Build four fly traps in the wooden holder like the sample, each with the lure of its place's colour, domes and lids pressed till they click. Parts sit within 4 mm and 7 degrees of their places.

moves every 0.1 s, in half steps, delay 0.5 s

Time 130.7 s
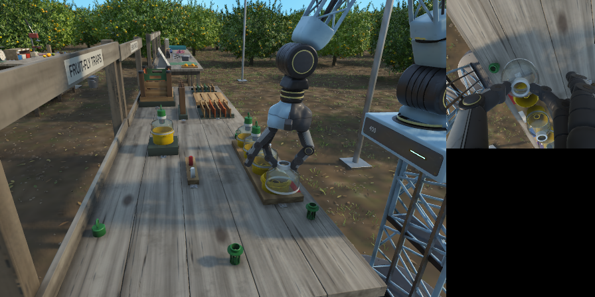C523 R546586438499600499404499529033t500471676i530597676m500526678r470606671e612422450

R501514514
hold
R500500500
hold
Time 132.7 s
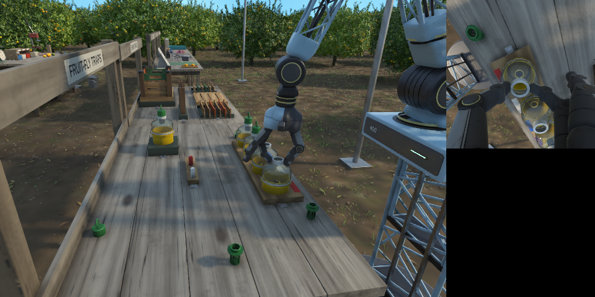C523 R546596459497600501404497529033t500470675i530597676m500526676r470606671e602425455

R500496500t500493501i500514490m500510502
R500496500t500492500i500513490m500510501
hold
Rt500497500m500503500r500505496
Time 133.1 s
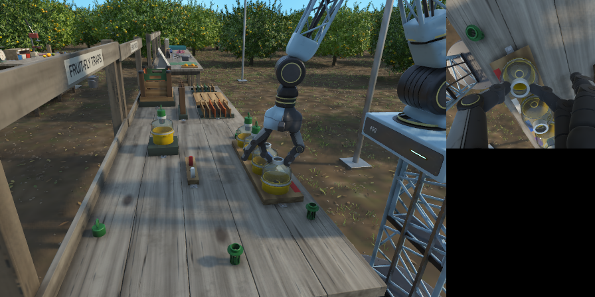C523 R546596459497600501404497529034t500469675i530607670m500526676r470610669e602425455

R500498498r500505496
R495490482500498500500r500505496
R492480462500496500500r500505496
R492486434500492498500r500505495
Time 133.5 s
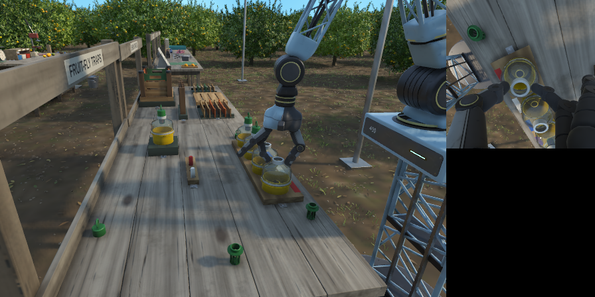C523 R546596459498600500404498529049t500463676i530623658m500535678r470616665e603425455

R496500412500490498500r500504496
R512516401500486498500r500504496
R536524402500484500500
R561534418498484500500
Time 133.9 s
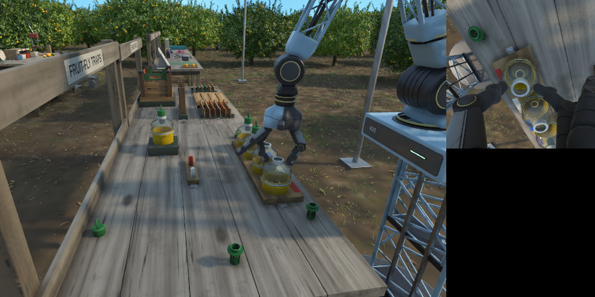C523 R545594457498600500404498528052t500461676i530624658m500536678r470620661e605424454

R576540435498486498500
R579544457498488498500
R572542471498490500500
R551538485
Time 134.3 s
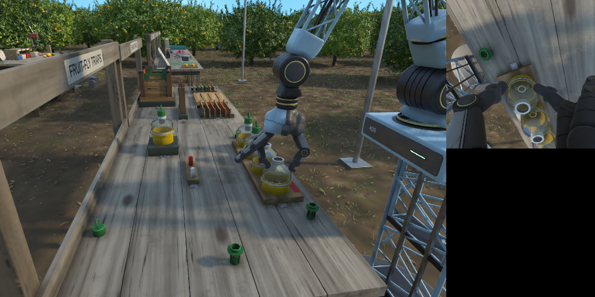C523 R547595439499600501402499520052t500461676i530624658m500537678r470621660e604425445

R530530494500498498500
R512518499
hold
R502500500498500500500
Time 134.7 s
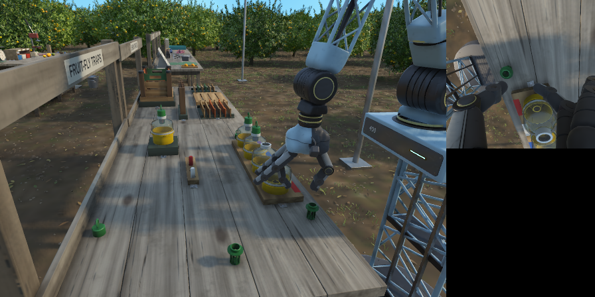C523 R562603427500600500401500510052t500461676i530624658m500537678r470621660e603427439

R500500500
hold
R500504502
R500522502
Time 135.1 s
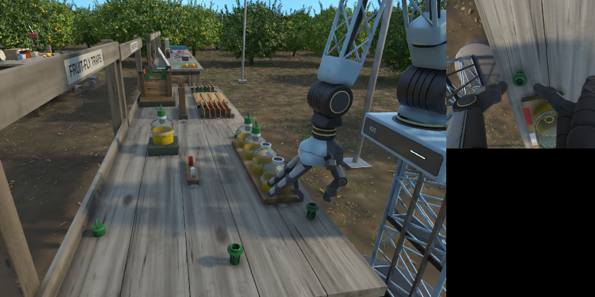C523 R567609425500600500400500509052t500461676i530624658m500537678r470621660e600429436

R500542502t500502500m500498500r500503497
R500546500t500506500m500495500
R502534500t500509500m500491500
R502516500t500511500m500489500r500504496
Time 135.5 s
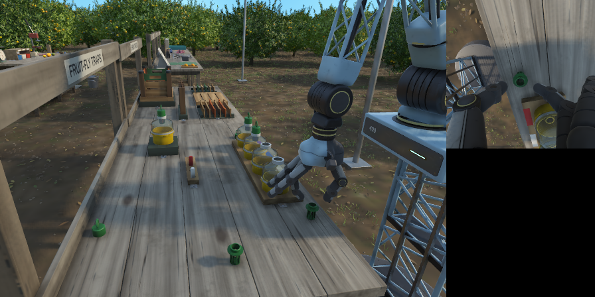C523 R568609425500600500400500509052t500461676i530624658m500537678r470621660e600429437

R500506500t500502500m500498500
Rt500505499i500499501m500493498r500502498
Rt500505498i500494505m500491497r500497502
Rt500506498i500490508r500494505
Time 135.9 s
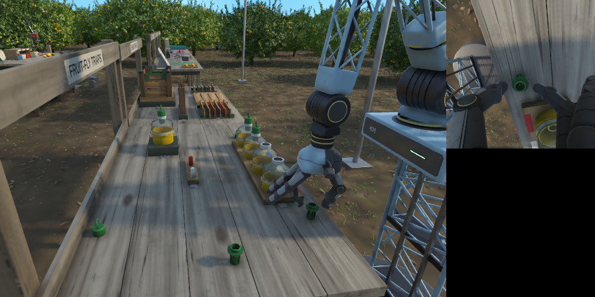C523 R568616426500600500400500509047t500464676i530624658m500534678r470620661e591435434

Rt500506498r500494505
R500496500i500492506r500496503
R498478502i500492505m500492498r500496502
R492456506t500505499i500492505r500497502
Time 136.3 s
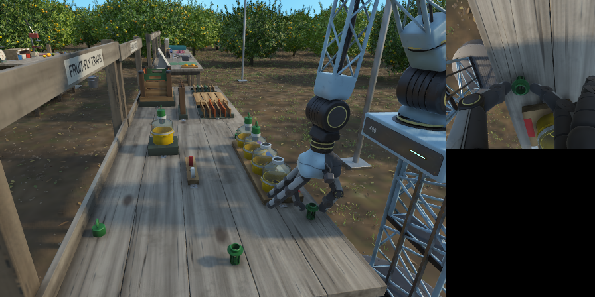C523 R568618425500600500400500509035t500470676i530623658m500528678r470619662e590435434

R481432515i500492505r500498501
R467420524i500492505r500495503
R456416535i500492504
R449416543
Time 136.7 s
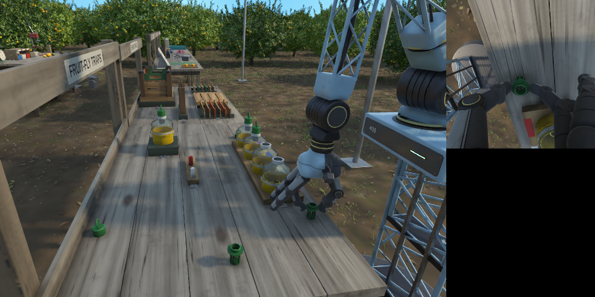C523 R568617425500600500400500509033t500471675i530613667m500527678r470611668e591434435

R447422553r500496502
R450428563i500496502
R455436573502500500500
R461444581502500502500r500497502
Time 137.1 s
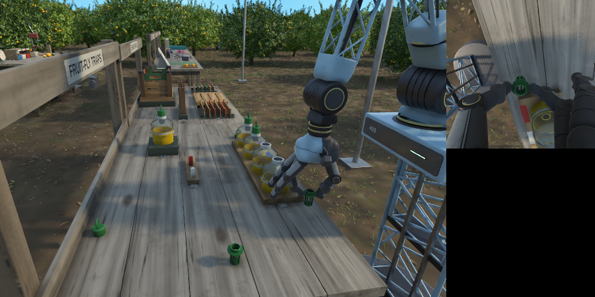C523 R563603429500600499400500509033t500471675i530603673m500527678r470606671e605425443

R469460580
R479478576
R487502555i500499500r500500499
R496518530
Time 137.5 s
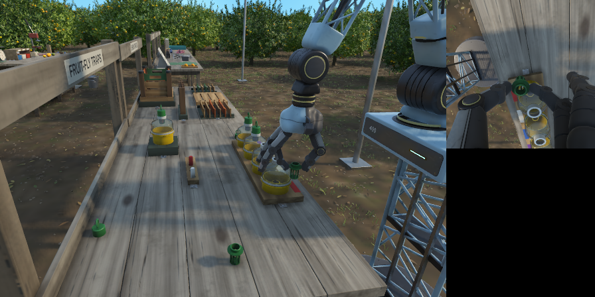C523 R552587441500600499400500509033t500471675i530597675m500527678r470602673e615420453

R499518512r500500499
Rr500496502
hold
hold
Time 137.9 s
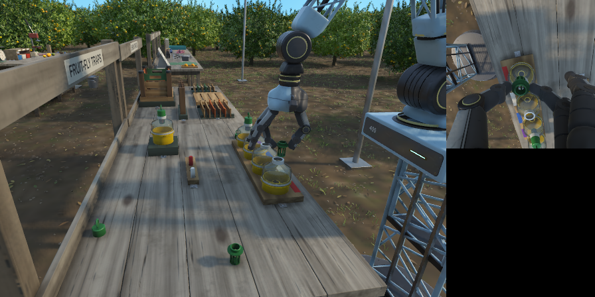C523 R546579457499600499400499509033t500471675i530595676m500527678r470599675e618419458

R502508500
R504516500
R504520500
R502518498
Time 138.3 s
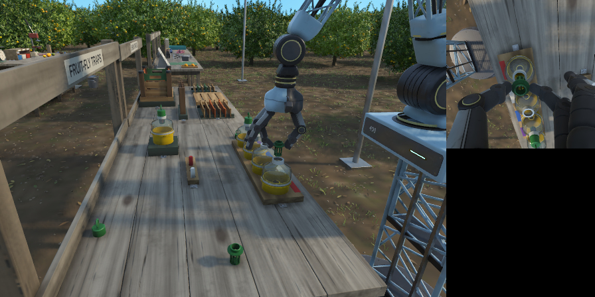C523 R546582460499600500400499509033t500471675i530594676m500527678r470598675e615420458

R500522500
R500528500
R500532500
R500530500t500504499m500494499
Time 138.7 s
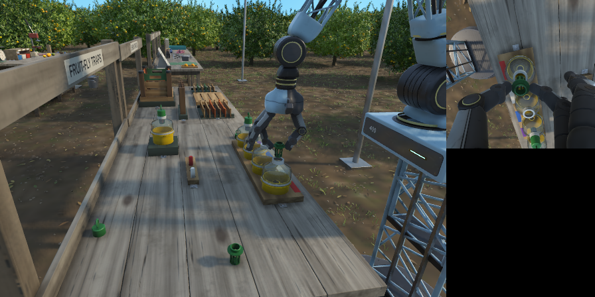C523 R546584460499600500400499509033t500471675i530594676m500527678r470595676e613421458

R500524500t500501500m500498500
R500516500t500499500m500501500
hold
Rt500499500
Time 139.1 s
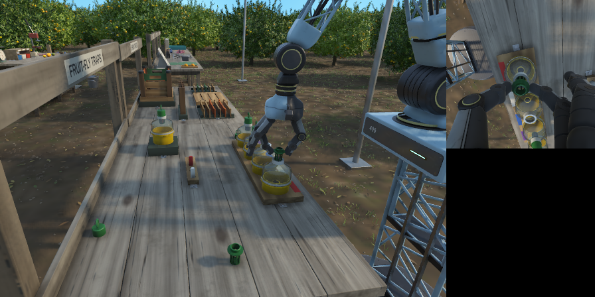C523 R546589459499600500400499509033t500471675i530594676m500527678r470595676e608423457

Rt500499500m500501500
Rt500497500m500503500
Rt500493500i500510495m500507500r500510495
Rt500493500i500519489r500517491
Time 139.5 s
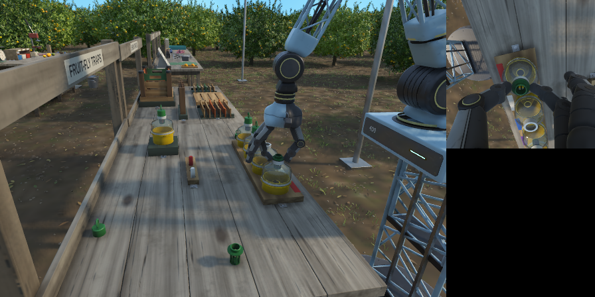C523 R546594459499600500400499509036t500470676i530594676m500529678r470595676e604424457

Ri500520488m500505500r500521487
Ri500519487r500518487
R500492494i500513490r500513490
R497478482r500508493
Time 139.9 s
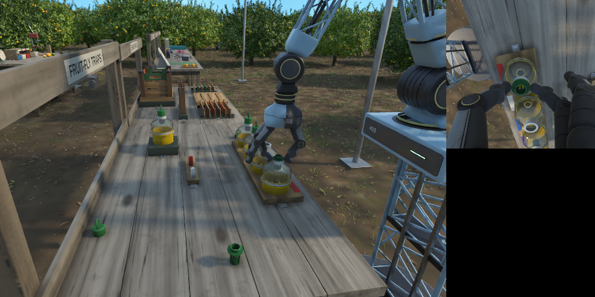C523 R546594459499600500400499509039t500468676i530594676m500530678r470595676e604424457

R489470459i500505496
R482476431r500502498
R474488409i500502499
R472498402r500501499
